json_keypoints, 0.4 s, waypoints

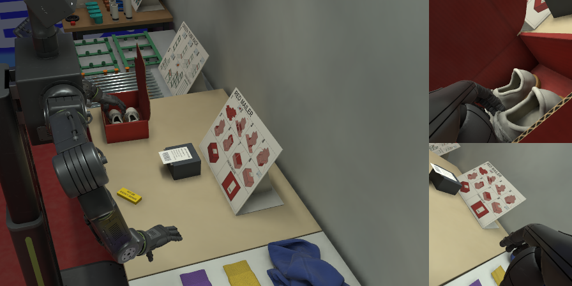R 268 -395 173, 27 15 -95, 83 47 31, 80, tips 13 -7 104, 17 86 105, 3 86 105, -10 86 102, -23 85 87. L 273 479 51, 17 -1 -99, -99 4 -17, 42, tips 12 -13 104, 18 -67 105, 4 -69 106, -11 -70 102, -23 -74 92. Base. Camera 78 -1306 1241, 28 75 -60, 95 -32 4
{"right": {"points": [235.4, -413.1, 286.8, 226.8, -418.5, 157.2, 309.4, -371.4, 188.4], "thumb": [12.6, -7.2, 104.1], "index": [17.4, 85.5, 105.4], "middle": [3.2, 85.6, 105.3], "ring": [-10.3, 86.0, 102.0], "little": [-23.5, 85.0, 87.4]}, "left": {"points": [252.9, 479.8, 169.3, 242.4, 480.6, 45.8, 303.4, 477.9, 56.1], "thumb": [11.5, -13.3, 104.0], "index": [17.6, -66.6, 105.0], "middle": [4.3, -69.1, 105.5], "ring": [-11.5, -70.5, 102.2], "little": [-22.6, -74.2, 91.8]}, "base": [0.0, 0.0, 0.000]}

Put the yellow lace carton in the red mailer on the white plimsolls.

{"right": {"points": [234.2, -414.1, 286.7, 225.6, -419.3, 157.1, 308.2, -372.2, 188.4], "thumb": [12.7, -6.9, 104.5], "middle": [3.2, 85.0, 105.2], "ring": [-10.3, 86.1, 101.9], "little": [-23.1, 85.0, 87.5]}, "left": {"points": [251.9, 463.4, 238.4, 226.8, 471.1, 112.3, 316.8, 451.3, 127.8], "thumb": [12.5, 5.1, 104.1], "index": [17.7, -84.1, 105.0], "middle": [3.3, -85.8, 105.1], "ring": [-10.5, -87.4, 102.3], "little": [-23.3, -87.0, 85.8]}, "base": [0.0, 0.1, 0.000]}
